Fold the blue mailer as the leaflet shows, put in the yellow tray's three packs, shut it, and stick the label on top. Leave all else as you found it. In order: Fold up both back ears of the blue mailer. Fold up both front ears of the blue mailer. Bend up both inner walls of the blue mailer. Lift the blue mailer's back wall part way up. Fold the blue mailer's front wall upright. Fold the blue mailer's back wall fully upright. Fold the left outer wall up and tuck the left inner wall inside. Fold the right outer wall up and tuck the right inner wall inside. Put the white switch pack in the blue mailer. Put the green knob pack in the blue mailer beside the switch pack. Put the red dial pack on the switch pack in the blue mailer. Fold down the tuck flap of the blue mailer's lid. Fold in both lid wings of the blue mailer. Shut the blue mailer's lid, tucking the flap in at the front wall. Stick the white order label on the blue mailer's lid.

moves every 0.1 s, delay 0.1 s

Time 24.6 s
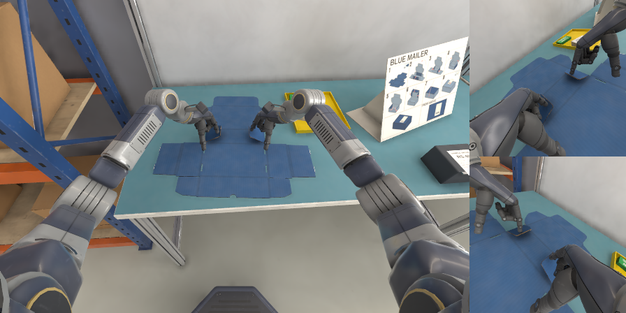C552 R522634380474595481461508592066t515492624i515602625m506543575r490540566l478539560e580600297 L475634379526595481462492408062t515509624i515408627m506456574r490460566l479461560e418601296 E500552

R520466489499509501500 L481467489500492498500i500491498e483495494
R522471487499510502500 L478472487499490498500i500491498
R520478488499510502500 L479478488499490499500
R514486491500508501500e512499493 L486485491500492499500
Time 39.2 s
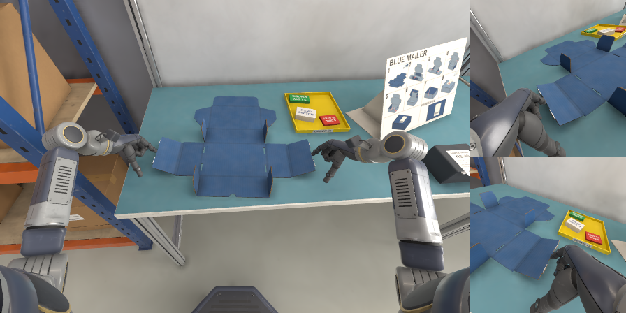C552 R568637349461591488488508599068t515492624i513605623m506543575r490540566l478539560e591620258 L426638354538591486482492402066t515509624i514401625m506456574r490460566l479461560e403616263 E500552

R488493499i508496502 L511492498i507495499
R490497498i507496502 L509497498i506494499
hold
Ri505495502 L505502499i505494498
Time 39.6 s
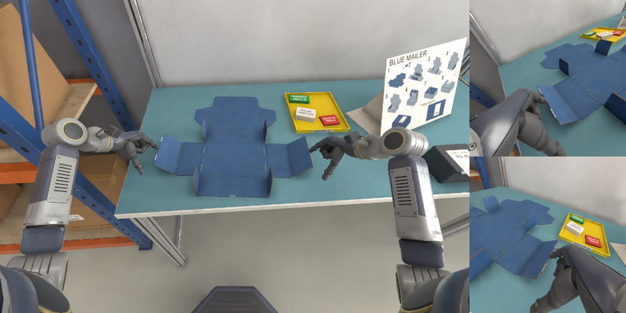C552 R567635349461592489488507599068t515492624i516605624m506543575r490540566l478539560e592620259 L428635354538591486482493402066t515509624i516399625m506456574r490460566l479461560e403616264 E500552

Ri505494502
Ri501496501 Li501497499
R502500499i496501499 L497500499i496500500
R511503498i495502499 L488503498
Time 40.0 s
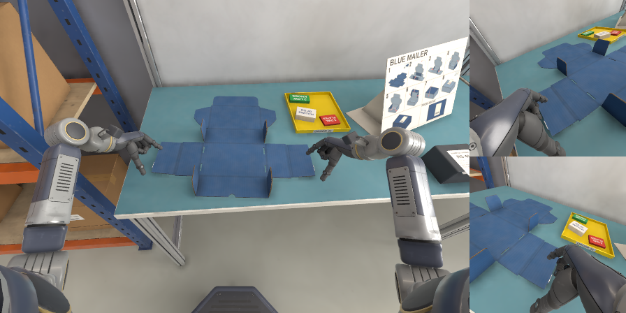C552 R565636348461591487486508599065t515492624i519600626m506543575r490540566l478539560e592619259 L429636353538591484480492402067t515509624i518397625m506456574r490460566l479461560e403615263 E500552

R519509497i496502499 L480509498i497501500
R520516498 L480517499e496498497
R516522499 L485522500
R508521499 L492521500
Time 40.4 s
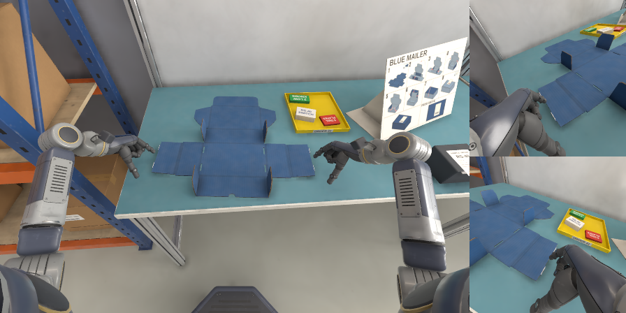C552 R573643348461591487485508599066t515492624i515602625m506543575r490540566l478539560e591620257 L421643353539591484479492402067t515509624i515398625m506456574r490460566l479461560e402615262 E500552

R501517499 L499516499
R494509499 L506508499
R490501499 L510501498
R492496499 L508497498
